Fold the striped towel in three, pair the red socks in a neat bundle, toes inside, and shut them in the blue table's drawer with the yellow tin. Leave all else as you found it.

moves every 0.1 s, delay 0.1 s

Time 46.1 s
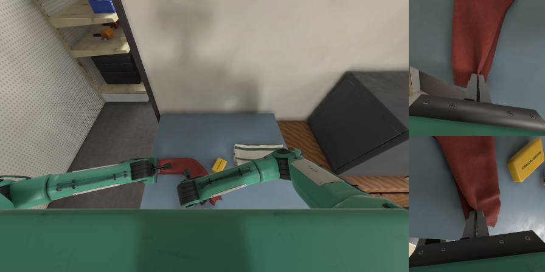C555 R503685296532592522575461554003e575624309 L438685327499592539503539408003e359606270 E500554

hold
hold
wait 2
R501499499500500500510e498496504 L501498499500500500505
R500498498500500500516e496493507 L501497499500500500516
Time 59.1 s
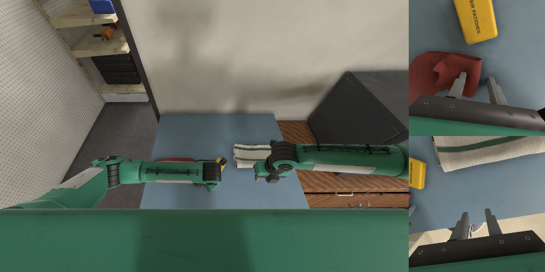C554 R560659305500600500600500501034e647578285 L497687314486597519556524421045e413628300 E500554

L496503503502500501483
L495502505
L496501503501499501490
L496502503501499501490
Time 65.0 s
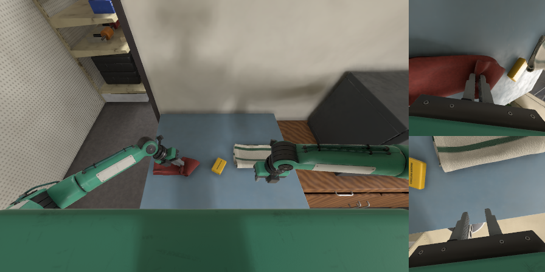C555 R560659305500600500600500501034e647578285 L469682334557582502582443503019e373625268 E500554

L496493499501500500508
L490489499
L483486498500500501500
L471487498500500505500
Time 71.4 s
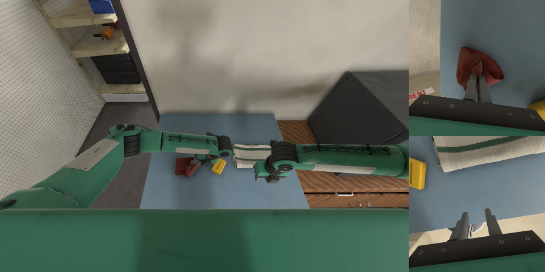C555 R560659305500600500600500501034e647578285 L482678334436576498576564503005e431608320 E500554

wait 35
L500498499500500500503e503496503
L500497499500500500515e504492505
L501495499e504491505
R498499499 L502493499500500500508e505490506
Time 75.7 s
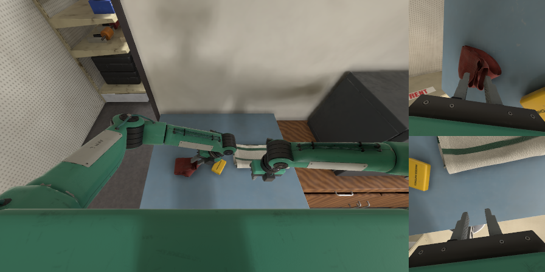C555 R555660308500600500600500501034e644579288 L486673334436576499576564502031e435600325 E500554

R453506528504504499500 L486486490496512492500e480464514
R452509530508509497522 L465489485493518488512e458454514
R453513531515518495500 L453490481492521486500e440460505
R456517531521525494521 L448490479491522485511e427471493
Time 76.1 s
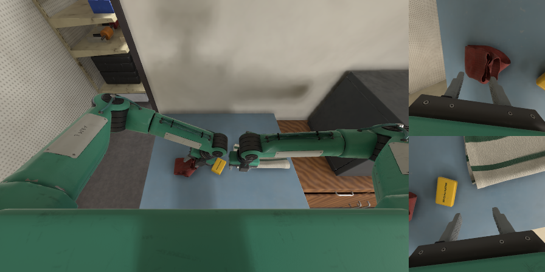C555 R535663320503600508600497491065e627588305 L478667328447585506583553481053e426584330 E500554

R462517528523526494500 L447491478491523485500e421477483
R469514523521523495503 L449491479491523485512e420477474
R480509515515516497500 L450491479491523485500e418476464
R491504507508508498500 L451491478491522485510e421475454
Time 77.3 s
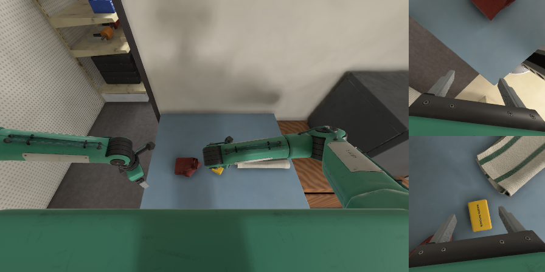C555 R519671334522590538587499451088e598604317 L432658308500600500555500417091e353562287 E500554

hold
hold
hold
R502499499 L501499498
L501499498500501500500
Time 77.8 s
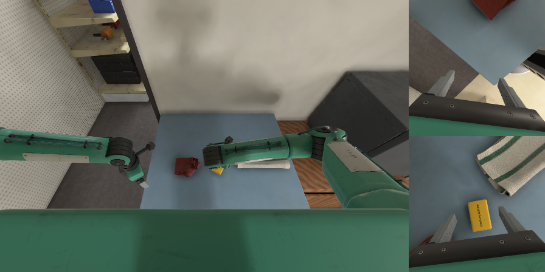C555 R519671334522590538587499451088e598604317 L432658308500600500555500417091e353562287 E500554

hold
hold
R501506499500499500500
R502514499
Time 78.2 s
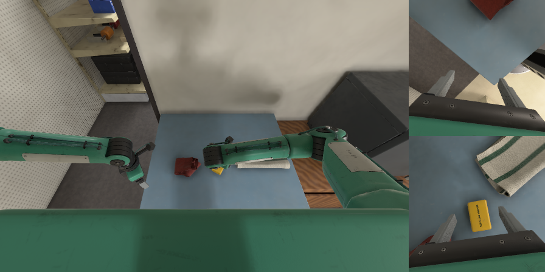C555 R519671334522590538587499451088e598604317 L432658308500600500555500416091e352562287 E500554

R502522499500498501500
R502526499500498501495e499507495
R502525498e497507496
R501519499500499500495e497507497
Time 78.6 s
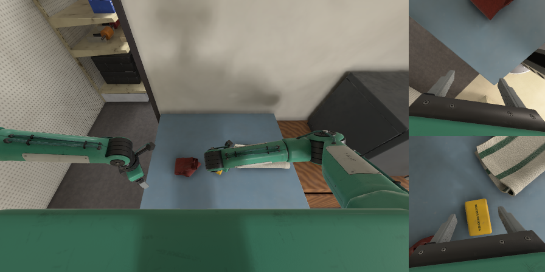C555 R520680334521590538588500453083e598607315 L432659308500600500555500416091e352562287 E500554

R500512499e498505498
R500504499500500500495
hold
R501500499500500500495
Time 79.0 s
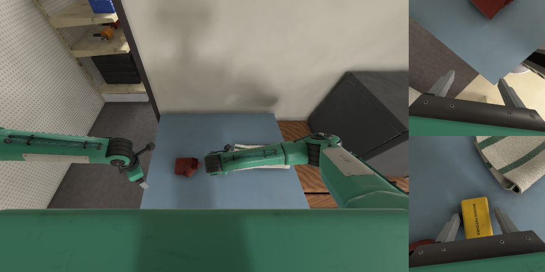C555 R520686333521590538588499453073e597610314 L432659308500600500555500416091e353562287 E500554

hold
R501499499501500501495
hold
R501499499500500500495
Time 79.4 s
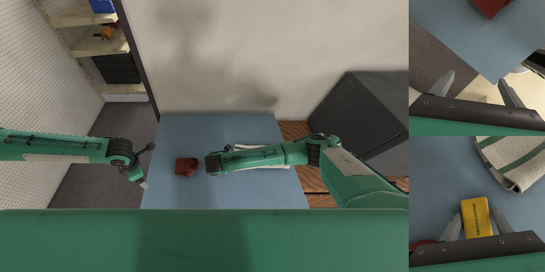C555 R520687333520590538588500453063e598610313 L432659308500600500555500416091e353562287 E500554

hold
R500499500500500500495
hold
R501499499500500500495
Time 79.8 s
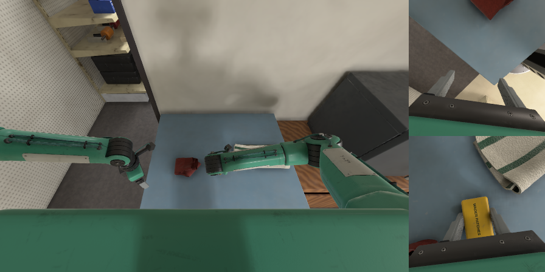C555 R520687334520590538588500453053e598610313 L432659308500600500555500416091e352562287 E500554

hold
hold
hold
R500499499500500500495
hold
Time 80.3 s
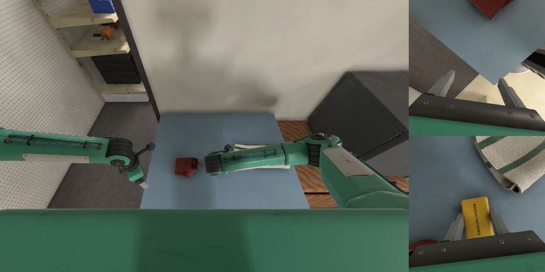C555 R520686333520590538588500453051e598610313 L432659308500600500555500416091e352562287 E500554

hold
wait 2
R501492499 L501502494500507500500
R501482499 L501504488500516500500
R501471499e504488507 L501507481500526500500e497511493
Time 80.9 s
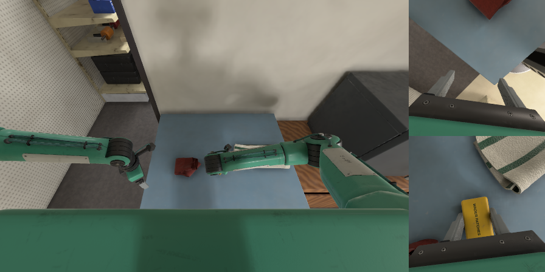C555 R519685333520590538588500453051e598609314 L432659307500600500551500414091e352562287 E500554

R501463499500499500500e505483509 L501510477500533500500e497513492
R500462500500495500500e506481508 L500509479500528500500e498510494
R498465502500489500500e508479508 L501505485500520500500e498509494
R496476504500479500500e512477507 L501502492500510500500e498507496
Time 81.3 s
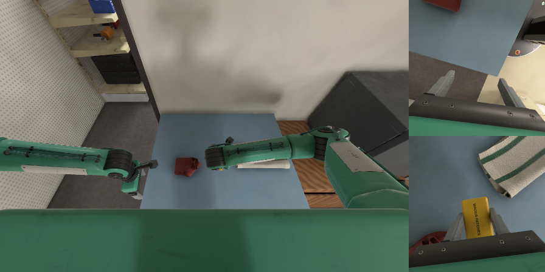C555 R519671334519590539590500456051e600603317 L432663299500600500511500401091e351567284 E500554

R495486506501470500500e516476505 L501500498500503500500
R496492505501472500500e515480502
R497495503500480500500e511485501
R499497501500490500500 L501499499
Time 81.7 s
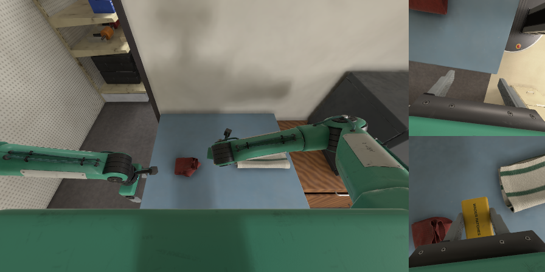C555 R517663336503590544600500493051e606593319 L432664297500600500501500400091e351568282 E500554

hold
R500499499
hold
hold
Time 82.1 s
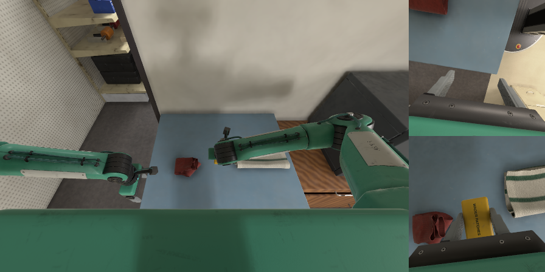C555 R517663336499590544600500502051e607591319 L432664297500600500502500400091e351568283 E500554

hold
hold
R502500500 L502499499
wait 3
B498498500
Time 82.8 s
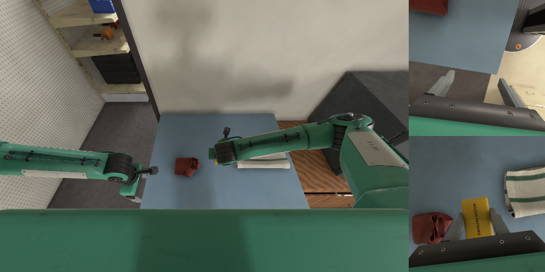C555 R517663337499590544600500501051e607591319 L432664297500600500502500400091e351568283 E500554

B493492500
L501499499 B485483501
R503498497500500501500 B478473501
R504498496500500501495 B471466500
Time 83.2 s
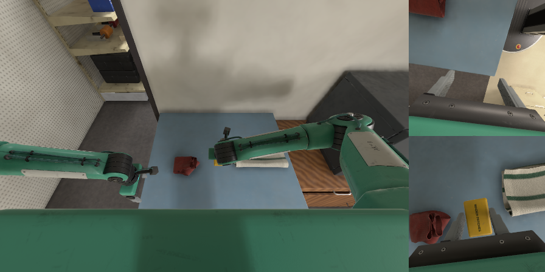C555 R518663336500590543600499501046e609591317 L433664297500600499502499400091e353568281 E500554

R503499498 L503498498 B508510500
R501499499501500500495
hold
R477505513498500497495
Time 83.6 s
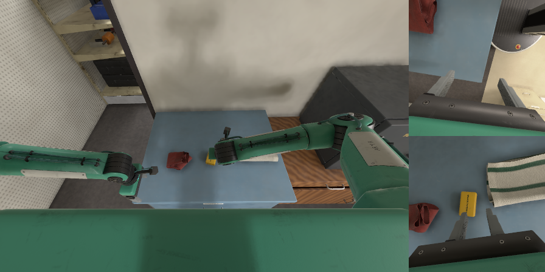C554 R512662340497589545600502501038e597592326 L428661300498600501501501400091e340569288 E500554

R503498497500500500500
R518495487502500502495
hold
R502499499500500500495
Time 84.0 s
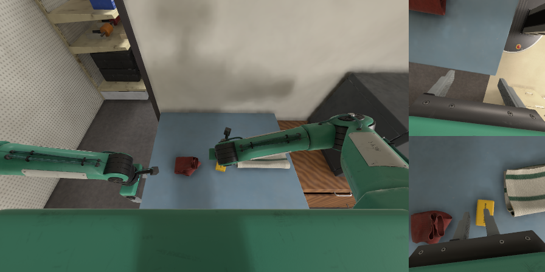C555 R519663335500590544600500501028e611591316 L435664296500600500502500400091e354568282 E500554

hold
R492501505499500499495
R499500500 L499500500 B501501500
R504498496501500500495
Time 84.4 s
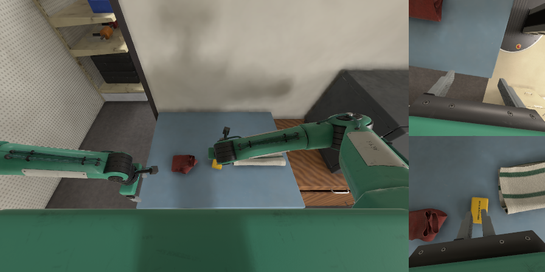C555 R517663337500590543600499501018e608591319 L433664298500600499502499400091e352568283 E500554

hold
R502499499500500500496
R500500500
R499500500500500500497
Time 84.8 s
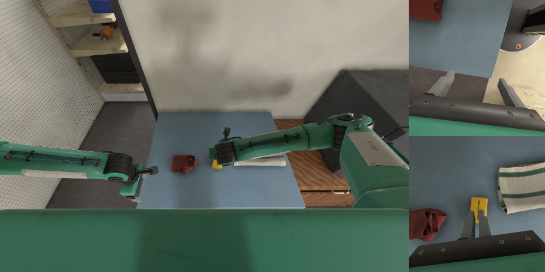C555 R517663337500590544600499501008e607591319 L432664297500600500502500400091e351569283 E500554

hold
R501502499500503501540
R501509498500509501540
R500515498500514500540
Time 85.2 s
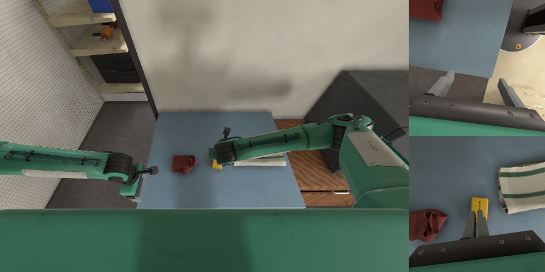C555 R517664337500590544600500500015e607592319 L433664297500600500502500400091e351568283 E500554

R498517499500516500540
R499514499500514501535
R500506499500507501500e494505500
R501501499
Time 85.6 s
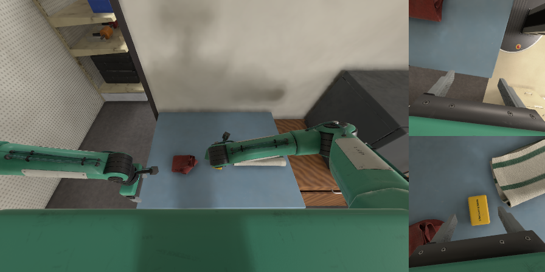C555 R516670336509590542598500478088e602600317 L433664297500600500502500400091e351568283 E500554

hold
hold
hold
hold
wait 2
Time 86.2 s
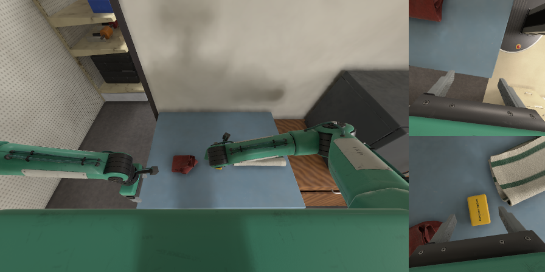C555 R516671336510590542597500477088e602600318 L433664297500600500502500400091e351568283 E500554

hold
R502499499
hold
R501499499
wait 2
R501503500
R501509501
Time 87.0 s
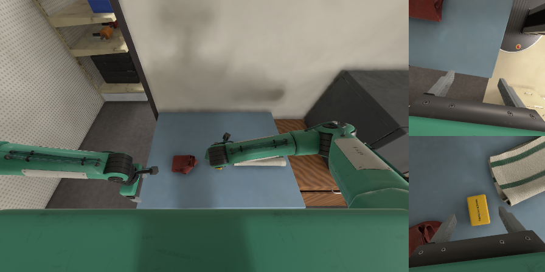C555 R517671337510590542597500477088e602599318 L433664297500600500502500400091e351568283 E500554

R502516502500499499500
R503522504500499499495
R503525505e497508497
R503523504500500500495e497506498
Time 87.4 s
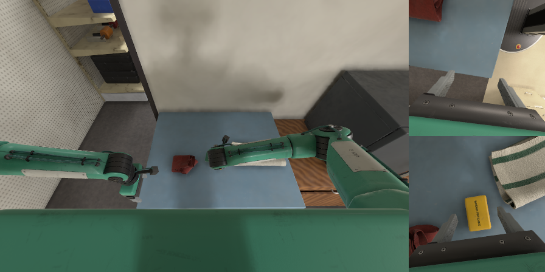C555 R517679338510590542597499477083e601602317 L433664297500600500502500400091e351568283 E500554

R502517502
R501511501501499500495
R501505500
R501501500500500501495
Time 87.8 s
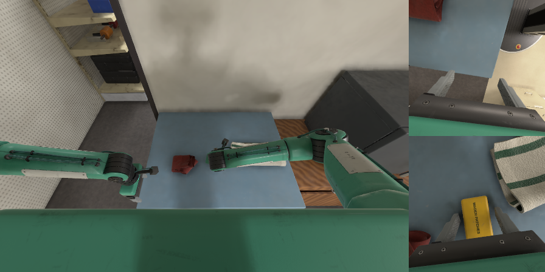C555 R518686340510590543598499478073e600605315 L433664297500600500502500400091e351569283 E500554

hold
R501499499500500500495
hold
R500499499500500500495
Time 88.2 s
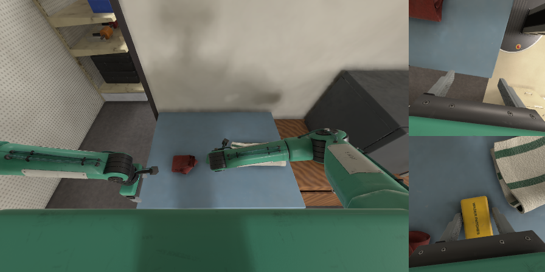C555 R518687340510590542598500478063e600605315 L433664297500600500502500400091e351569283 E500554

hold
R501499499500500500495
R501499499
R501499499500500500495
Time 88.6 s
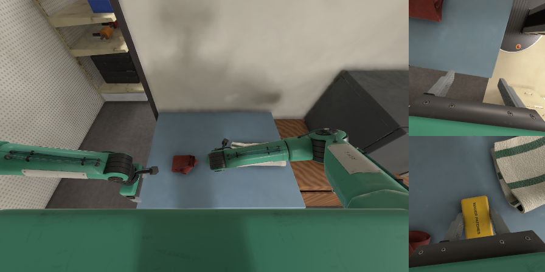C555 R518686340510590542598500478053e600605315 L433664297500600500502500400091e351569283 E500554

hold
hold
hold
R501499499500500500495
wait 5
R500491499 L499499501500501500500
R500481499 L499499502
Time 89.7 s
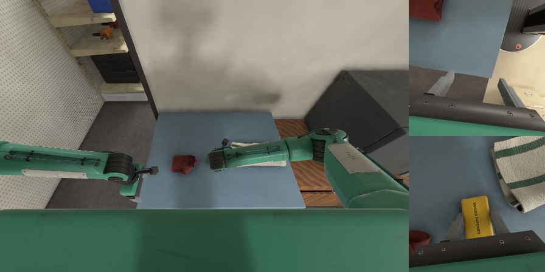C555 R518686340510590542598499478051e600605315 L433664297500600500501500400091e351568283 E500554

R500469499e505486506 L499499502
R501461499e506481508
R500460497500495500500e509478508 L500499500
R499465495500489500500e511478506
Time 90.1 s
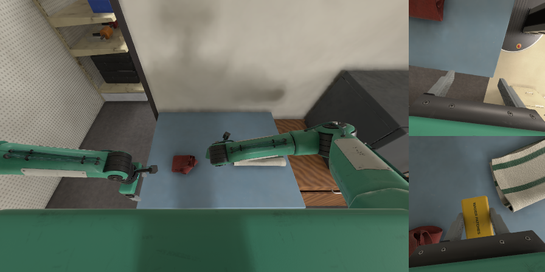C555 R518672340509590542598500479051e602600318 L432664298500600500501500400091e351568283 E500554

R498476494501485501500e510481503
R498487494501485501500e510487500
R499495496500491500500
R500498498
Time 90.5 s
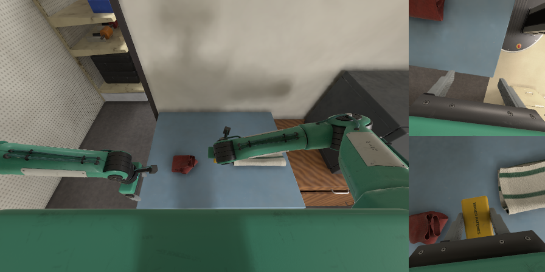C555 R517663338500590544600500500051e607592319 L432664299500600500501500400091e351568283 E500554

hold
hold
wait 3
L502499499
hold
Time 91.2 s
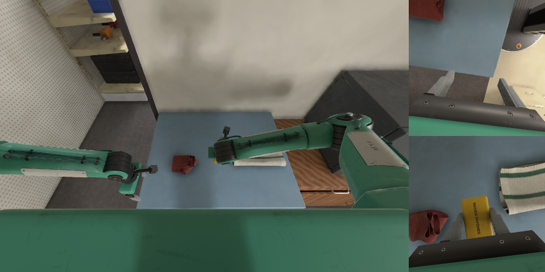C555 R516663337500590544600500500051e607591319 L432664298500600500501500400091e351568283 E500554

hold
hold
B498497500
B492491500
